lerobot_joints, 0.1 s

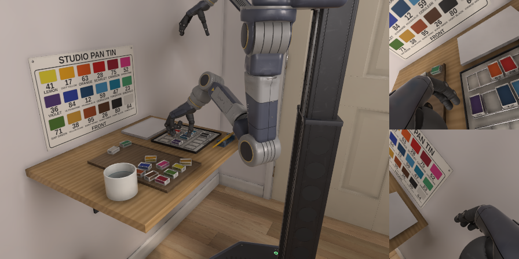R joints 92 88 -45 111 93 -98 18, 366 -383 409, 0 0 -100, 100 0 0, 96, tips 15 -12 123, 21 106 124, 4 106 125, -13 107 122, -28 104 102. L joints -75 3 22 109 -28 -84 44, 354 -33 68, 2 -1 -100, -100 9 -2, 44, tips 15 -17 124, 24 -76 125, 7 -76 125, -10 -40 66, -21 -39 60. Torso joints 674. Base. Camera 117 965 495, 17 -91 -37, -98 -18 0
{"right_j1.pos": 92.2, "right_j2.pos": 87.9, "right_j3.pos": -44.8, "right_j4.pos": 111.0, "right_j5.pos": 92.8, "right_j6.pos": -97.9, "right_j7.pos": 18.3, "right_grip.pos": 100, "right_thumb_x.pos": 14.9, "right_thumb_y.pos": -12.0, "right_thumb_z.pos": 123.1, "right_index_x.pos": 21.1, "right_index_y.pos": 105.6, "right_index_z.pos": 124.2, "right_middle_x.pos": 3.9, "right_middle_y.pos": 106.3, "right_middle_z.pos": 125.3, "right_ring_x.pos": -12.6, "right_ring_y.pos": 106.7, "right_ring_z.pos": 121.6, "right_little_x.pos": -28.1, "right_little_y.pos": 104.4, "right_little_z.pos": 102.2, "left_j1.pos": -74.8, "left_j2.pos": 2.8, "left_j3.pos": 21.6, "left_j4.pos": 108.9, "left_j5.pos": -28.4, "left_j6.pos": -83.9, "left_j7.pos": 44.0, "left_grip.pos": 46, "left_thumb_x.pos": 14.8, "left_thumb_y.pos": -16.8, "left_thumb_z.pos": 124.1, "left_index_x.pos": 23.8, "left_index_y.pos": -76.0, "left_index_z.pos": 125.3, "left_middle_x.pos": 6.7, "left_middle_y.pos": -76.1, "left_middle_z.pos": 124.9, "left_ring_x.pos": -9.9, "left_ring_y.pos": -40.0, "left_ring_z.pos": 66.3, "left_little_x.pos": -21.4, "left_little_y.pos": -39.0, "left_little_z.pos": 59.6, "t1.pos": 673.8, "forward.pos": 0.0, "left.pos": 0.0, "turn_left.pos": 0.0}

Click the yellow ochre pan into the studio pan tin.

{"right_j1.pos": 92.2, "right_j2.pos": 87.9, "right_j3.pos": -44.8, "right_j4.pos": 111.0, "right_j5.pos": 92.7, "right_j6.pos": -97.9, "right_j7.pos": 18.2, "right_grip.pos": 100, "right_thumb_x.pos": 14.9, "right_thumb_y.pos": -12.0, "right_thumb_z.pos": 123.1, "right_index_x.pos": 21.1, "right_index_y.pos": 105.6, "right_index_z.pos": 124.3, "right_middle_x.pos": 3.9, "right_middle_y.pos": 106.3, "right_middle_z.pos": 125.3, "right_ring_x.pos": -12.6, "right_ring_y.pos": 106.7, "right_ring_z.pos": 121.6, "right_little_x.pos": -28.1, "right_little_y.pos": 104.3, "right_little_z.pos": 102.2, "left_j1.pos": -74.5, "left_j2.pos": -4.8, "left_j3.pos": 20.7, "left_j4.pos": 115.3, "left_j5.pos": -28.5, "left_j6.pos": -86.8, "left_j7.pos": 50.1, "left_grip.pos": 46, "left_thumb_x.pos": 14.7, "left_thumb_y.pos": -16.9, "left_thumb_z.pos": 124.1, "left_index_x.pos": 23.8, "left_index_y.pos": -76.2, "left_index_z.pos": 125.3, "left_middle_x.pos": 6.6, "left_middle_y.pos": -76.1, "left_middle_z.pos": 124.8, "left_ring_x.pos": -10.0, "left_ring_y.pos": -40.1, "left_ring_z.pos": 65.8, "left_little_x.pos": -21.4, "left_little_y.pos": -39.2, "left_little_z.pos": 59.2, "t1.pos": 673.8, "forward.pos": -0.1, "left.pos": 0.1, "turn_left.pos": 0.0}
